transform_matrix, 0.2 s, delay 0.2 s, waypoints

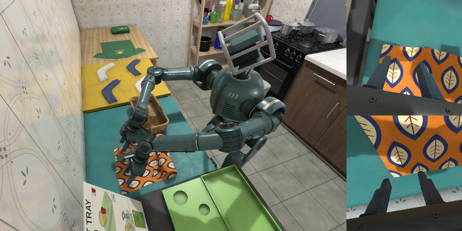R 637 -110 54, 47 -11 -88, 20 98 -1, 48. L 676 65 55, 47 -10 -88, -21 -98 0, 47. Base. Camera 741 532 810, -39 -63 -67, -86 51 2
right matrix: -0.859 0.201 0.471 0.637 0.171 0.980 -0.106 -0.110 -0.483 -0.011 -0.876 0.054; gripper: 0.048
left matrix: 0.856 -0.213 0.471 0.676 -0.188 -0.977 -0.100 0.065 0.482 -0.003 -0.876 0.055; gripper: 0.047
base: 0.000 0.000 0.000

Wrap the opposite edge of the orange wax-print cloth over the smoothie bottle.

right matrix: -0.819 0.202 0.537 0.651 0.164 0.979 -0.119 -0.106 -0.550 -0.009 -0.835 0.044
left matrix: 0.818 -0.200 0.540 0.687 -0.170 -0.980 -0.105 0.065 0.550 -0.006 -0.835 0.045
